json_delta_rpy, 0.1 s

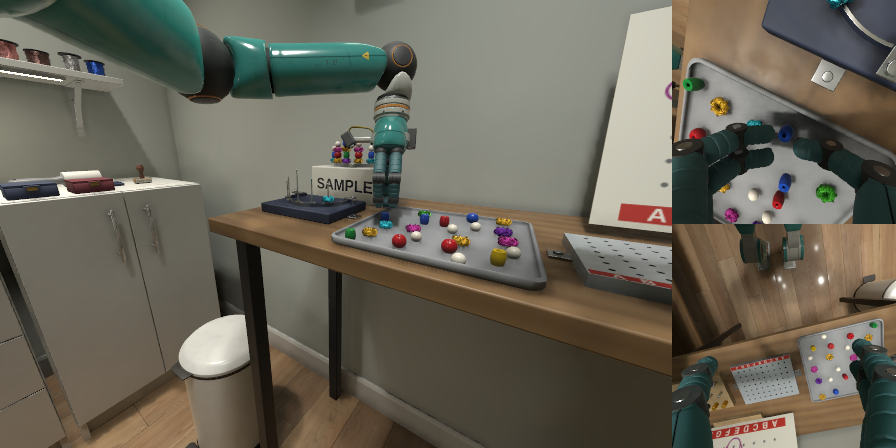R 370 41 1045, 0 0 -100, 0 100 0, 126, tips 0 -75 146, 12 74 147, -12 74 147. L 513 305 829, -19 -13 -97, 82 52 -23, 15, tips 0 17 129, 12 -16 130, -12 -16 130. Base. Camera 157 67 924, 67 68 -28, 71 -70 0

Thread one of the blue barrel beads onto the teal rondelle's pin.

{"left": {"position": {"x": -0.3, "y": -0.4, "z": -5.7}, "rotation": {"roll": 0.2, "pitch": -0.4, "yaw": -0.3}, "grip": 0.13}}
